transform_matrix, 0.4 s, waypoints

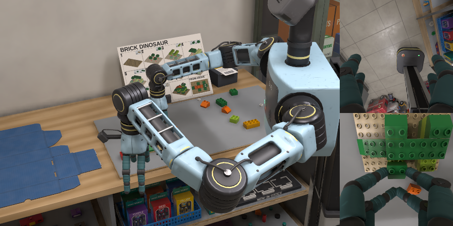R 490 -372 87, 1 -4 -100, 35 -93 4, 24, tips 19 -19 129, 19 21 131, -19 5 126, -19 -5 126. L 489 229 297, 0 0 -100, 0 -100 0, 112, tips 19 66 131, 19 -66 131, -19 -66 131, -19 66 131. Base. Camera 322 1175 1012, 7 -87 -49, -100 -6 -4
right matrix: 0.936 0.352 0.010 0.490 0.352 -0.935 -0.042 -0.372 -0.006 0.043 -0.999 0.087; gripper: 0.024; thumb: 0.019 -0.019 0.129; index: 0.019 0.021 0.131; middle: -0.019 0.005 0.126; ring: -0.019 -0.005 0.126
left matrix: 1.000 0.000 -0.002 0.489 0.000 -1.000 0.000 0.229 -0.002 0.000 -1.000 0.297; gripper: 0.112; thumb: 0.019 0.066 0.131; index: 0.019 -0.066 0.131; middle: -0.019 -0.066 0.131; ring: -0.019 0.066 0.131
base: 0.000 0.000 0.000

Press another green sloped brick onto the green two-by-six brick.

right matrix: 0.929 0.369 0.004 0.495 0.369 -0.928 -0.048 -0.371 -0.014 0.046 -0.999 0.081; gripper: 0.010; thumb: 0.019 0.010 0.115; index: 0.019 -0.026 0.098; middle: -0.019 -0.026 0.101; ring: -0.019 0.025 0.102
left matrix: 1.000 0.000 -0.002 0.489 0.000 -1.000 0.001 0.228 -0.002 -0.001 -1.000 0.297
